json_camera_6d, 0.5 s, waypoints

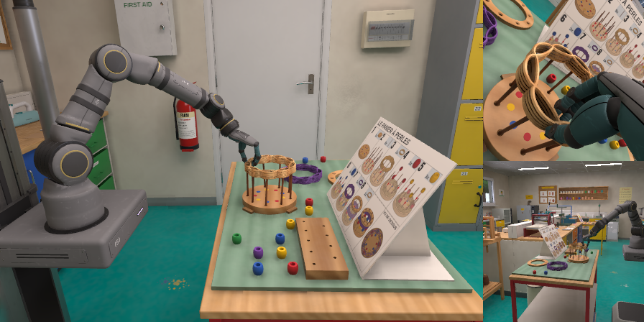R 28 7 1041, 9 94 34, 92 5 -38, 7, tips 13 28 105, 20 46 105, 5 49 105. Base. Camera 495, -3 -94 -33
{"arm": {"position": [0.028, 0.007, 1.041], "rotation": [0.375, -0.346, 0.860, 0.923, 0.051, -0.381], "gripper": 0.007, "thumb": [0.013, 0.028, 0.105], "index": [0.020, 0.046, 0.105], "middle": [0.005, 0.049, 0.105]}, "base": [0.000, 0.000, 0.000]}

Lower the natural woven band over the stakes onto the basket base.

{"arm": {"position": [0.022, 0.007, 1.044], "rotation": [0.397, -0.343, 0.851, 0.913, 0.059, -0.403], "gripper": 0.000, "thumb": [0.013, 0.040, 0.101], "index": [0.019, 0.040, 0.103], "middle": [0.005, 0.043, 0.102]}, "base": [0.000, 0.000, 0.000]}
